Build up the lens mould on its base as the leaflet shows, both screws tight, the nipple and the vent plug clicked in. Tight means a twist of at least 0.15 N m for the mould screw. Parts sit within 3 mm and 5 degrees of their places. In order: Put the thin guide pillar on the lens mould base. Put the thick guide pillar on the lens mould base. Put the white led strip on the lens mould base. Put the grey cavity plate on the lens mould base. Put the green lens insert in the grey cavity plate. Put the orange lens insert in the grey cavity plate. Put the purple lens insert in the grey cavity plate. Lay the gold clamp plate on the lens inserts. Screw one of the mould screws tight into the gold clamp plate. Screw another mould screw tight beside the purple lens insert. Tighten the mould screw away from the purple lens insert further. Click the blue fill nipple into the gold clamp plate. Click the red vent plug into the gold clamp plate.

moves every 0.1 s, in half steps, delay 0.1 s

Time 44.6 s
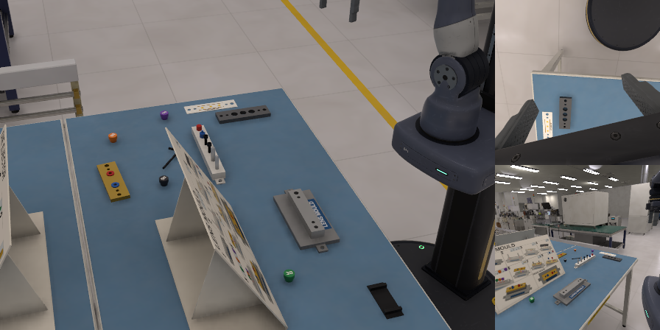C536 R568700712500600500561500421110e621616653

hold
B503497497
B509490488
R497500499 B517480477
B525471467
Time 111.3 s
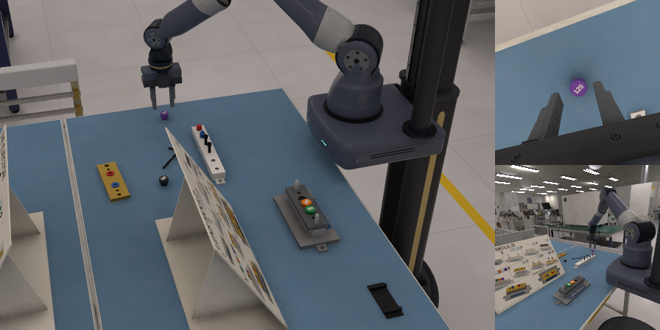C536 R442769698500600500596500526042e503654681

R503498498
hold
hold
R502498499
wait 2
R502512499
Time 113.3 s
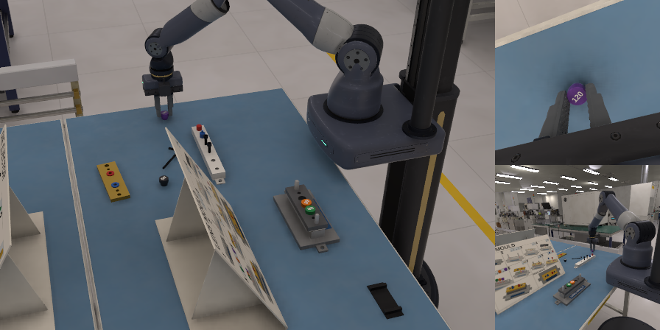C536 R442775697500600500596500526024e501658682

R503482498
R507464493
R523450473
R542446454
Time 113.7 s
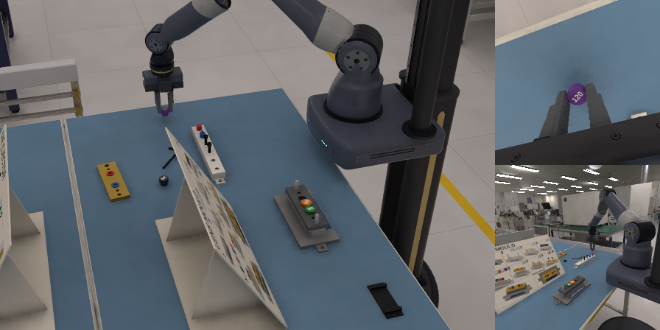C536 R445769694500600500596500526024e504652680

R557454437
R567468426
R571482421
R571488421
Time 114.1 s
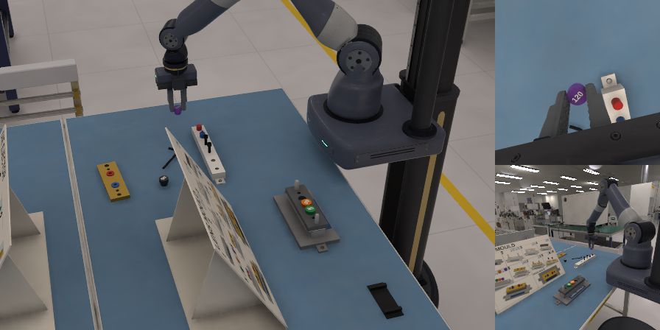C536 R458762679499600500596500526024e513640671

R571490421499498498500
R571490421
R571490421
R572490423
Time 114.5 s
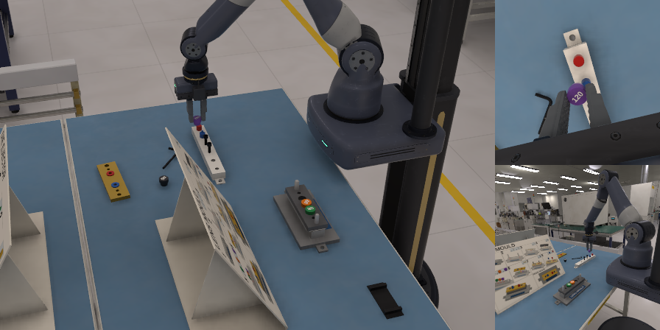C536 R473760662500600500596500527024e521633662

R572490423
R571490421
R569492422
R571492421
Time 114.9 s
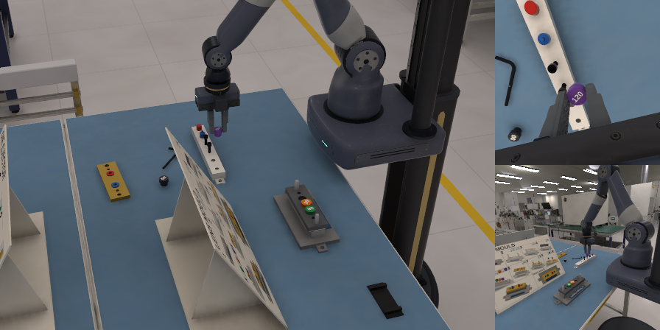C536 R488758644500600501596500527024e530627652

R571492421
R571490421
R569490422
R569490422
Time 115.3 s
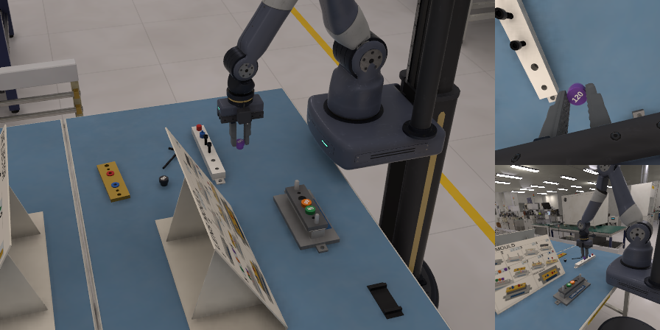C536 R503756627500600501596500527024e539624644

R571492421497498499500
R571492421
R568490421
R568492421
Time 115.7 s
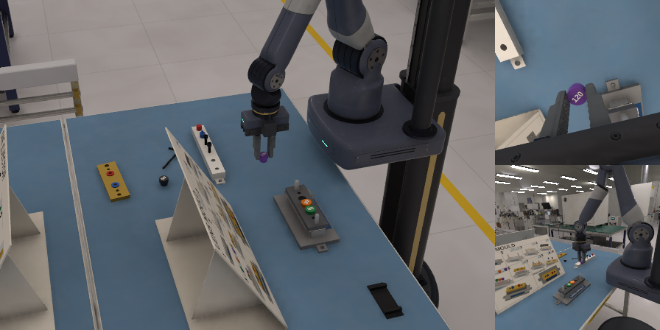C536 R518755609499600500596500528024e549622636

R568494421
R569496422
R565506427
R558516434499498498500
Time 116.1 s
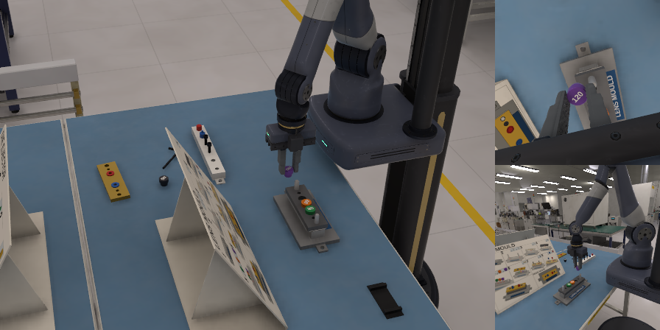C536 R533754593499600500596500528024e556623628

R537524455
R519526478
R505518492
hold
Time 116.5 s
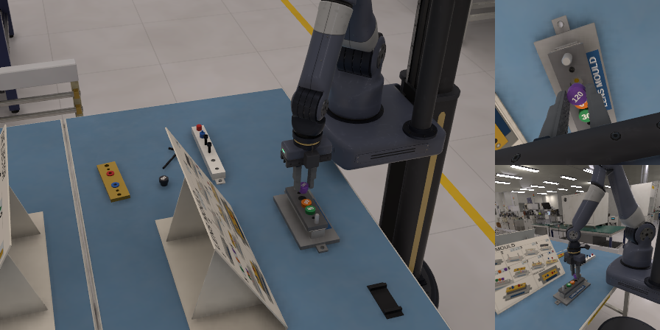C536 R538759586500600500596500529024e556626621

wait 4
R499500503
hold
hold
R499498503
hold
R499500503
R499510503
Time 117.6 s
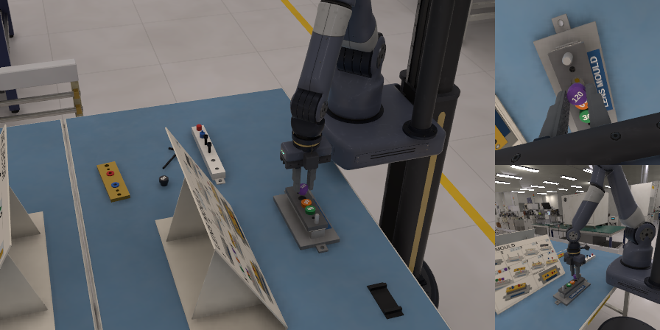C536 R538759586500600500596500529024e556626621

R499518503
R500518500
R500514500
R500512500
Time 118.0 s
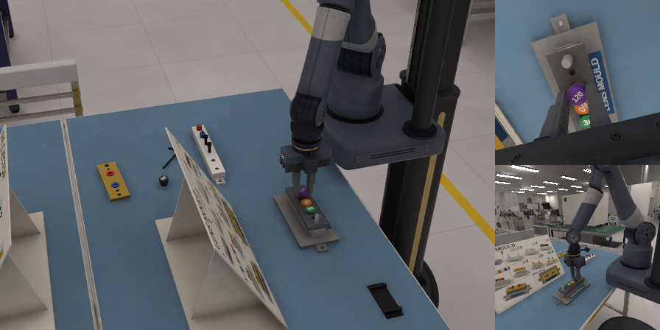C536 R538763586500600500596500529024e554628618

R499510503
R499512503
R499512503
hold
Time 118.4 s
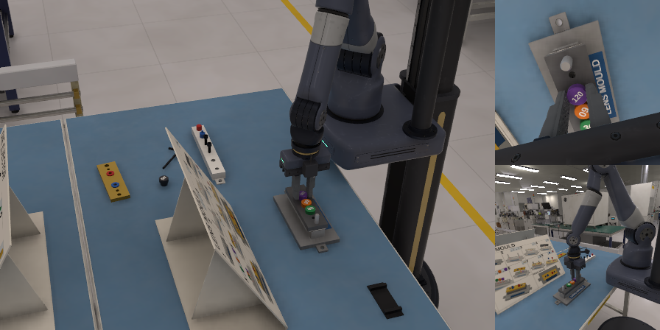C536 R538766586500600500596500529024e553630616

R501500502
R501500502
hold
R499500503500500500511
hold
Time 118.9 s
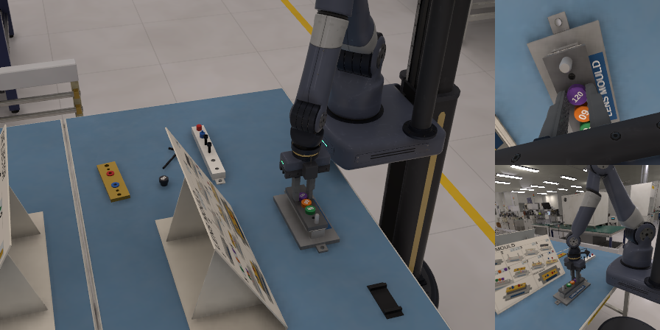C536 R538766586500600500596500529024e553630615

hold
hold
R500496500
R498482501
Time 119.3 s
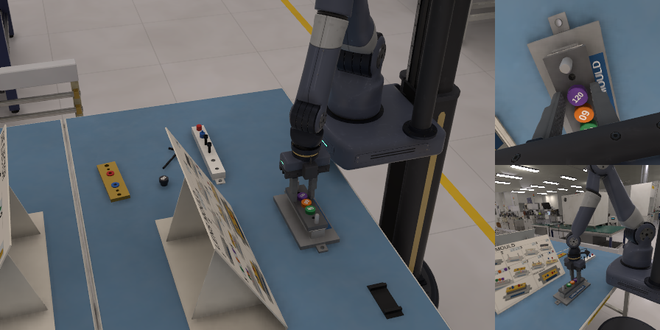C536 R538766586500600500596500529035e553630615

R492466505498500501530
R465460520
R435466532500498500500
R414480541
